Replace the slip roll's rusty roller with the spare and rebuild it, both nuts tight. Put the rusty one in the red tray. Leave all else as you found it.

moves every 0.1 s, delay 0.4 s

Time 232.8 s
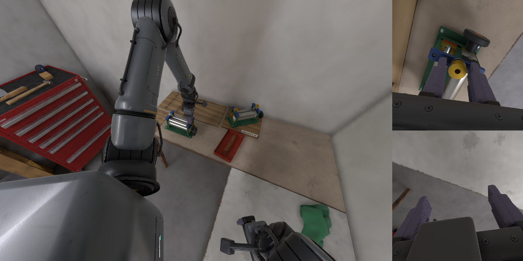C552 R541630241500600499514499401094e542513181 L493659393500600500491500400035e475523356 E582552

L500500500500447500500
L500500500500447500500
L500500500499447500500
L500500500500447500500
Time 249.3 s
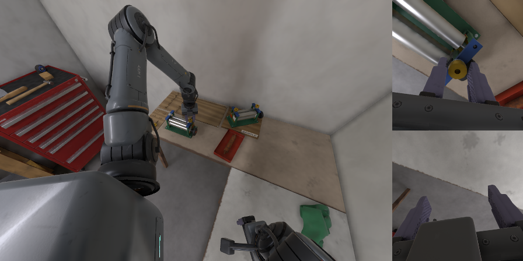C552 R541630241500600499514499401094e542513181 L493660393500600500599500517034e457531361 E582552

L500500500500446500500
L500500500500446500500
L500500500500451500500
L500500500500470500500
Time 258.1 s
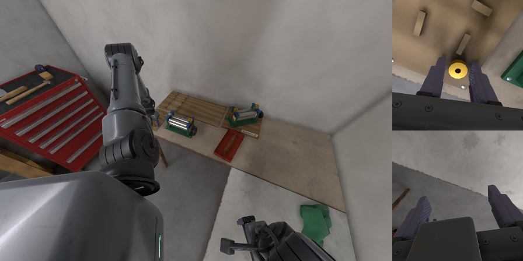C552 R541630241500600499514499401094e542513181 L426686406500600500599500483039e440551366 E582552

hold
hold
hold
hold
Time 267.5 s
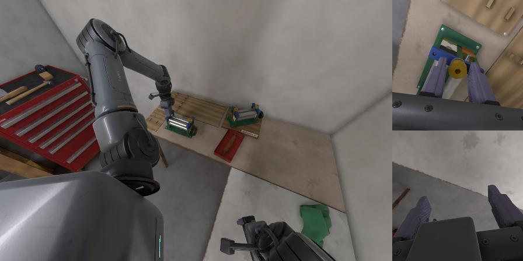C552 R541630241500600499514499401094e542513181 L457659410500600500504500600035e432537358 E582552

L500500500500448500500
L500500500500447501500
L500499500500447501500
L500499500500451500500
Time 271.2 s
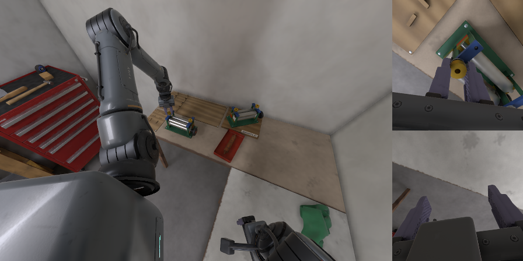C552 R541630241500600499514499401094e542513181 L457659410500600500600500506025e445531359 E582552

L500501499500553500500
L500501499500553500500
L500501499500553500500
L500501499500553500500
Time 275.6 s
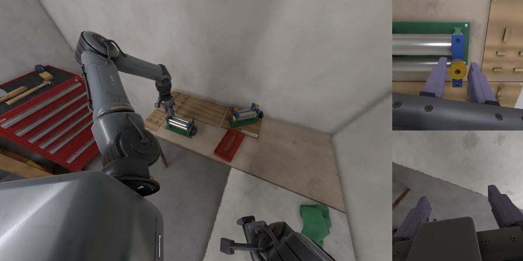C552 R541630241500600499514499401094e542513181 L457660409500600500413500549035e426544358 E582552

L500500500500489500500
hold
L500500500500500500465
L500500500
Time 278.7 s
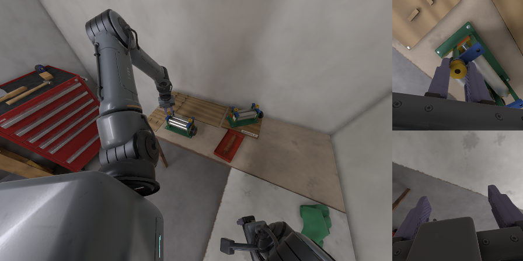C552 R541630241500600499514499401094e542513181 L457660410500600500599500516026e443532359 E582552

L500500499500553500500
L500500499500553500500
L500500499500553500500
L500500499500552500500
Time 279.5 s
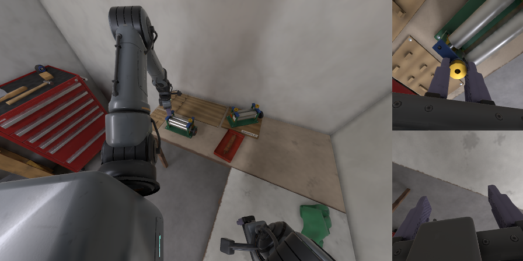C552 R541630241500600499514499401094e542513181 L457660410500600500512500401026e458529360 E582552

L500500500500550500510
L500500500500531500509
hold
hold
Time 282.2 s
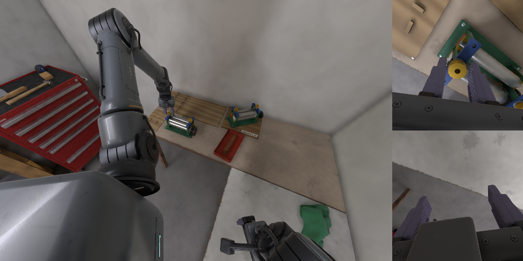C552 R541630241500600499514499401094e542513181 L457660410500600500599500512035e444531359 E582552

L500500500500447500500
L500500500500447500500
L500500500499447500500
L500500500499448500500
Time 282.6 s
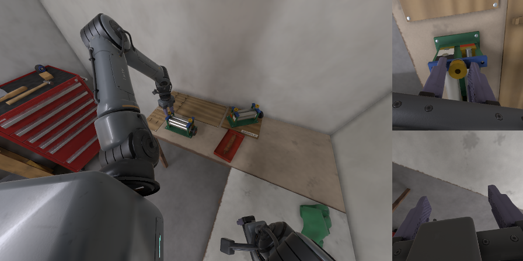C552 R541630241500600499514499401094e542513181 L457660410500600500561500580035e437535359 E582552

L500500500500448500500
L500500500500447500500
L500500500500447500500
L500500500500447500500
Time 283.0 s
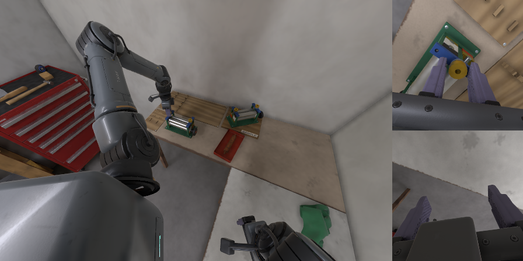C552 R541630241500600499514499401094e542513181 L457660410500600500484500599035e431539358 E582552

L500500500500447500500
L500500500500447500500
L500500500499451500500
L500500500499470500500
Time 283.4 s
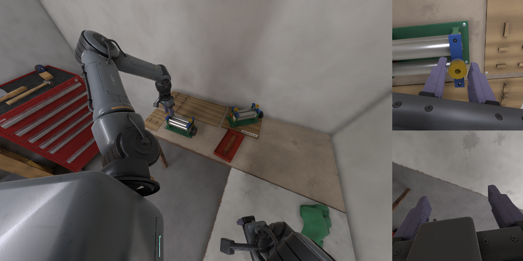C552 R541630241500600499514499401094e542513181 L457660410500600500418500557035e426544358 E582552

L500500500500490500500
hold
L500500500500500500465
hold
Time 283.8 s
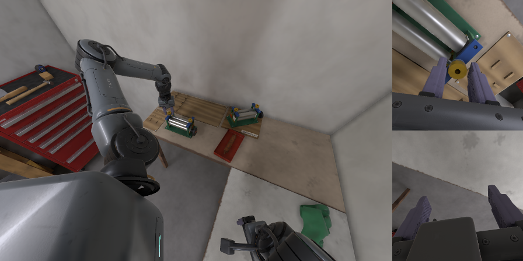C552 R541630241500600499514499401094e542513181 L457660410500600500402500482035e422549357 E582552

hold
hold
hold
hold
hold
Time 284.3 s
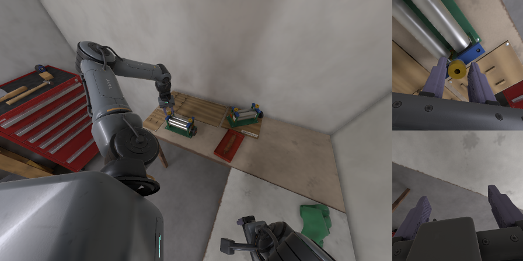C552 R541630241500600499514499401094e542513181 L457660410500600500404500473035e422549357 E582552

hold
L500500500500522500500
L500500500500545500500
L500500500500553500500
L500500500500553500500
L500500500500553500500
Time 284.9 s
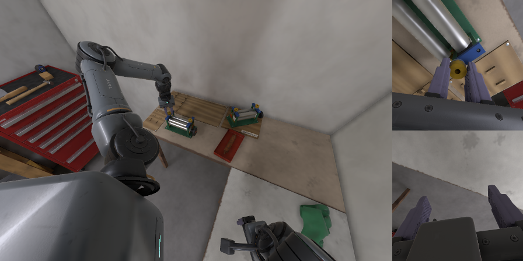C552 R541630241500600499514499401094e542513181 L457660410500600500404500474026e422549357 E582552

L500500500500553500500
L500500500500553500500e508491501
L500500500500553500500
L500500500500553500500
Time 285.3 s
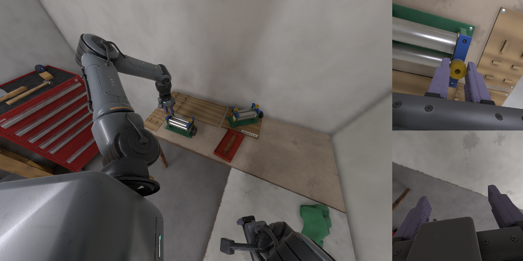C552 R541630241500600499514499401094e542513181 L457660410500600500411500545027e426544358 E582552

L500500500500553500500
L500500500500552500500
L500500499500553500500
L500500499500553500500
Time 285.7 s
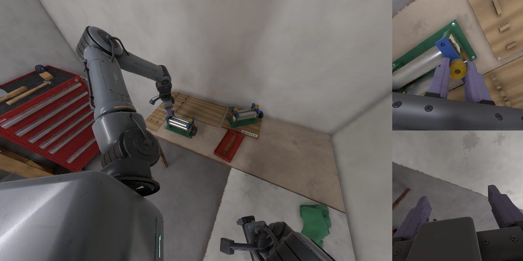C552 R541630241500600499514499401094e542513181 L457660410500600500471500596026e430540359 E582552

L500500499500553500500
L500500499500553500500
L500500499500553500500
L500500499500553500500
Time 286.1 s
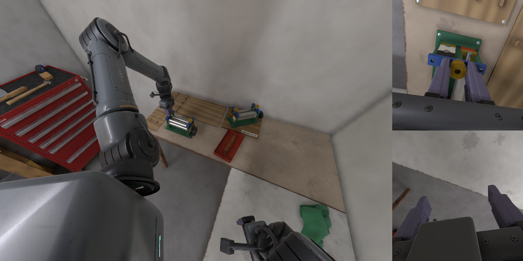C552 R541630241500600499514499401094e542513181 L457660410500600500549500587026e436536359 E582552

L500500499500553500500
L500500499500553500500
L500500499500552500500
L500500499499553500500
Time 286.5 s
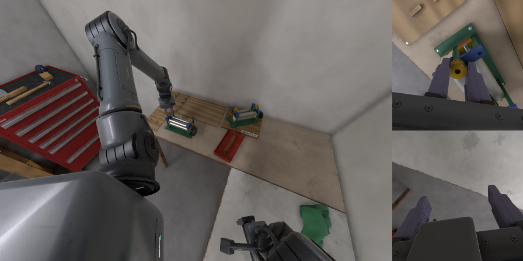C552 R541630241500600499514499401094e542513181 L457660410500600500597500525026e443532360 E582552

L500500499499553500500
L500500499500553500500
L500500499500553500500
L499500499500553500500
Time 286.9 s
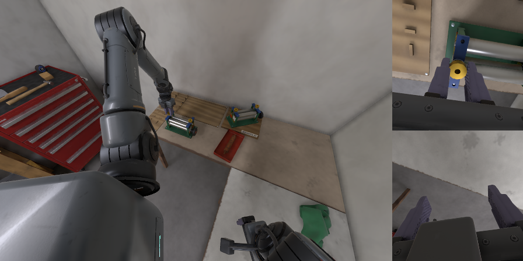C552 R541630241500600499514499401094e542513181 L457660410500600501586500448026e450530360 E582552

L499501499500553500500
L499501500500552500500
L500501500500553500500
L500501500500553501500
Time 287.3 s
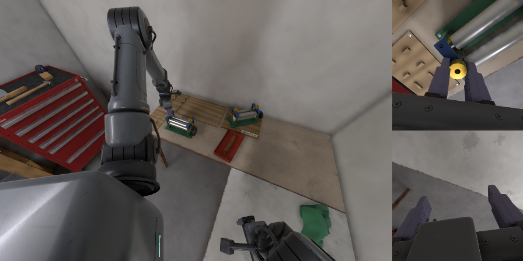C552 R541630241500600499514499401094e542513181 L457660410500600500522500402026e458529361 E582552

L500501500500549501510
L500501500500530500508
L500501500500511500500
L499500500
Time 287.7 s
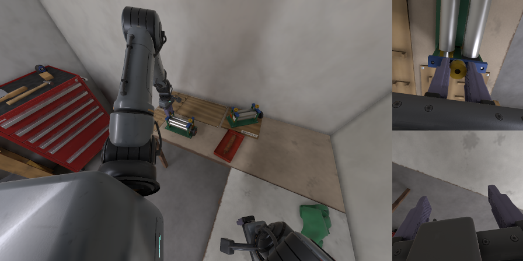C552 R541630241500600499514499401094e542513181 L457660410501600500444500417026e466530361 E582552

hold
hold
hold
hold
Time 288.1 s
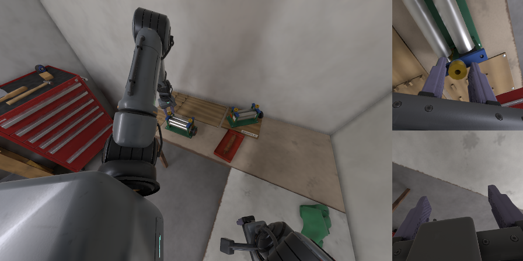C552 R541630241500600499514499401094e542513181 L457661409500600500413500452036e471531361 E582552

hold
L500500500500477500500
L500500500500454500500
L500500500500446500500
L500500500500446500500
L500500500500446500500
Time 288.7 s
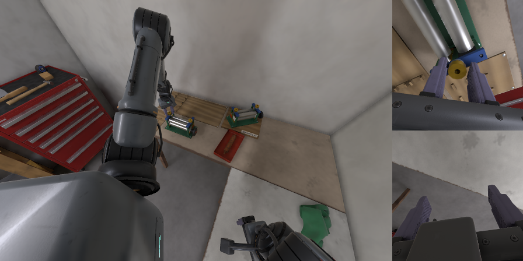C552 R541630241500600499514499401094e542513181 L457660410500600500413500452034e472531361 E582552

L500500500500445500500
L500500500500445500500
L500500500500446500500
L500500500500446500500
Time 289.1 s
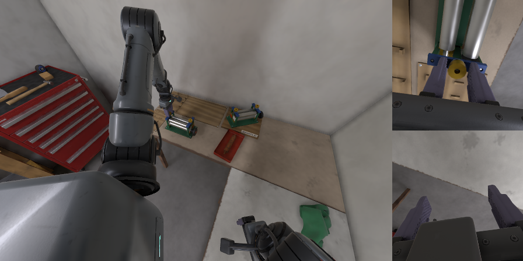C552 R541630241500600499514499401094e542513181 L457660410500600500470500405034e464529361 E582552

L500500501500446500500
L500500500500446501500
L500500500500446501500
L500500500500446500500
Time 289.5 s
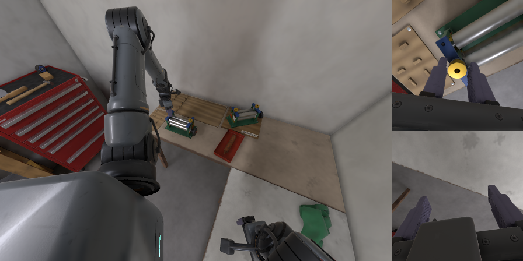C552 R541630241500600499514499401094e542513181 L457660409500600500550500413034e455529360 E582552

L500500500500445500500
L500500500500445500500
L500500500500446500500
L500500500500446500500
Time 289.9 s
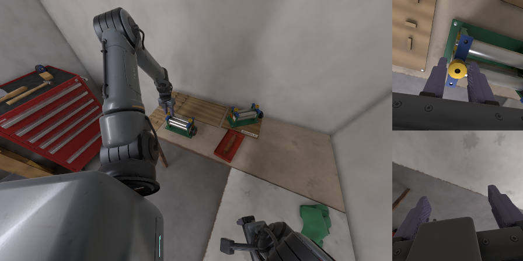C552 R541630241500600499514499401094e542513181 L457661410500600500598500478034e447531360 E582552

L500500500500446500500
L500500500500446500500
L500500500500446500500
L500500500500446500500
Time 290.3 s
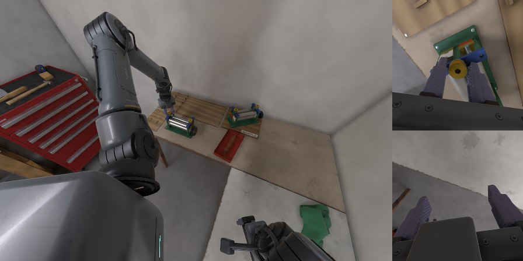C552 R541630241500600499514499401094e542513181 L457660410500600500582500557034e439534359 E582552

L500500500499446500500
L500500500499445500500
L500500500500449500500
L500500500500469500500
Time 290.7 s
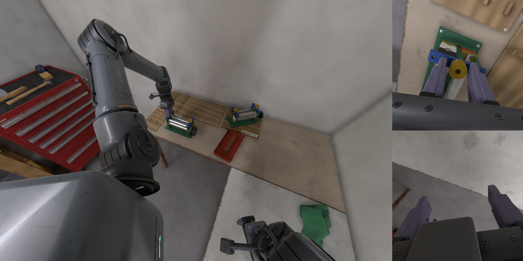C552 R541630241500600499514499401094e542513181 L457660409500600500513500599034e433538359 E582552

L500500500500489501500
hold
L500500500500500500465
hold
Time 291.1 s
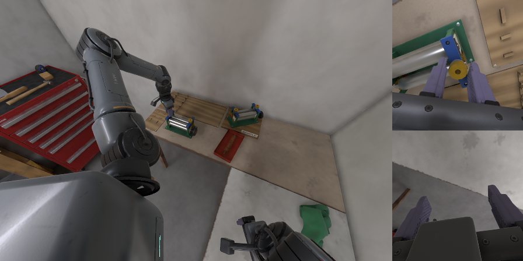C552 R541630241500600499514499401094e542513181 L457660409501600500438500578034e428542358 E582552

hold
hold
hold
hold
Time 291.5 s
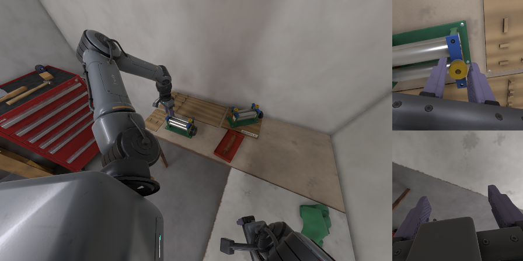C552 R541630241500600499514499401094e542513181 L457661409500600500430500572034e427543358 E582552

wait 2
L500500500500523500500
L500500500500545500500
L500500500500552500500
L500500500500552500500
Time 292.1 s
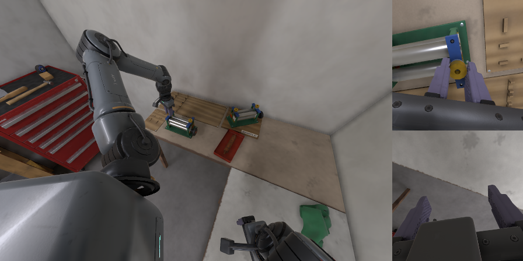C552 R541630241500600499514499401094e542513181 L457660410500600500430500572027e427543358 E582552

L500500500500552500500
L500500500500552500500
L500500499500552500500
L500500499500552500500
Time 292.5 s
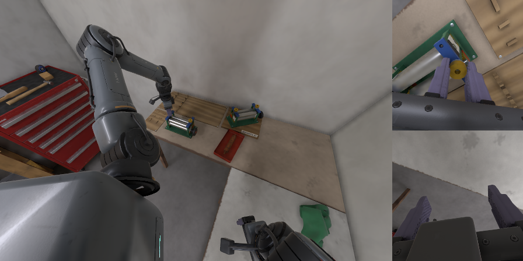C552 R541630241500600499514499401094e542513181 L457661410500600500476500597027e431540359 E582552

L500500499500553500500
L500500499500553500500e512494501
L500500499500552500500
L500500499500552500500
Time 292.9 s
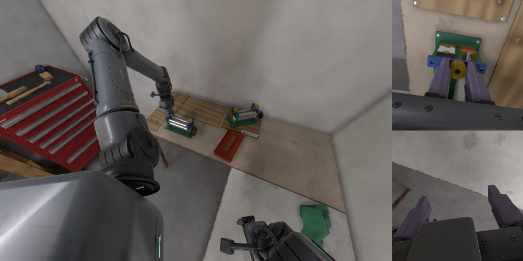C552 R541630241500600499514499401094e542513181 L457661410500600500553500585027e437536359 E582552

L500500499500552500500
L500500499500551500500
L500500499500542500500
L500500499500532500500
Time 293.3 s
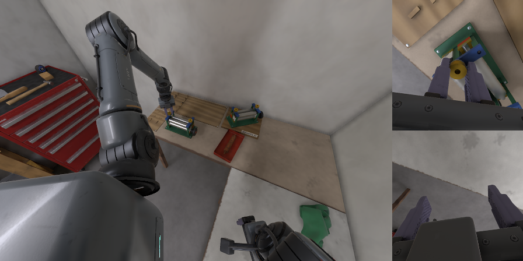C552 R541630241500600499514499401094e542513181 L457661410500600500598500522027e443533360 E582552

L500500499500528500500
L499500499500528500500
L499500499500528500500
L499500499500527500500
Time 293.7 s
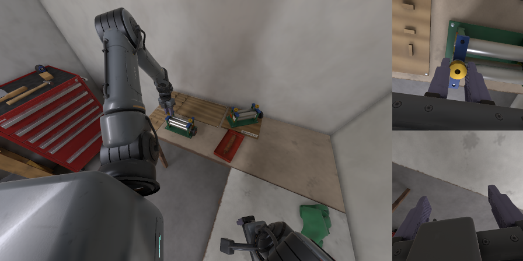C552 R541630241500600499514499401094e542513181 L457661410500600500587500451027e450530360 E582552

L499500499500527500500
L500500499500527500500
L500500500500521500500
L501500500500514500500
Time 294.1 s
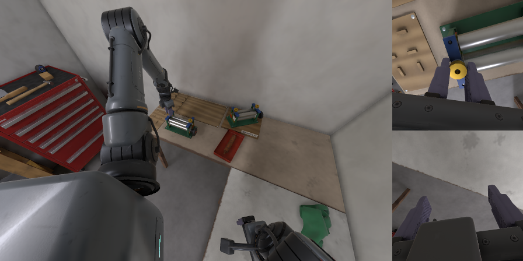C552 R541630241500600499514499401094e542513181 L457661410500600500559500419027e454530360 E582552

L501500500500510500500
L500500500500509500500
L500500499500509500500
L500500499500510500500
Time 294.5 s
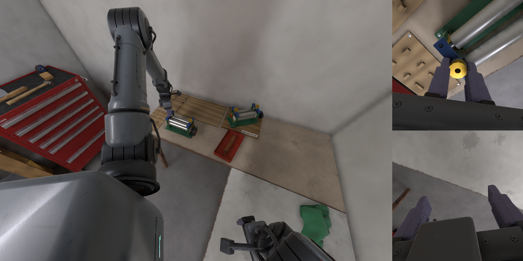C552 R541630241500600499514499401094e542513181 L457661410500600500526500404027e457529361 E582552

L500500499500516500500
L500500500500523500500
L500500500499528500500
L500500499499528500500
